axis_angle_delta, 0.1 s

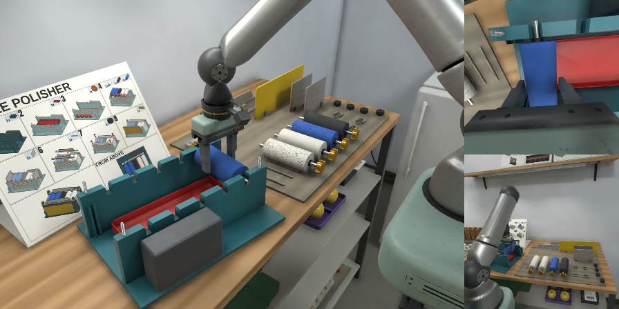R 524 146 932, 0 0 -100, 19 98 0, 62. Base. Camera 35 725 1408, 53 -67 -52, -79 -61 0

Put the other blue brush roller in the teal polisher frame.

position: 0.0 -0.1 1.9; rotation: -0.01 0.01 -1.00 0.5
base: 0.0 0.0 0.0
